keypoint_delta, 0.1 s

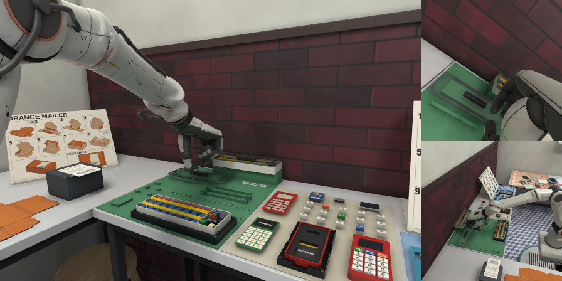R -43 258 811, 6 99 8, 57 -11 81, 5, tips 24 48 155, 25 86 157, 9 62 105, -14 57 94, -31 56 84. Base. Camera 309, -1 20 98, 100 3 0

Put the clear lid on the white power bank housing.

R494507547501500503506497510t500500500i500500500m500500500r500500499l501500500 B500500500
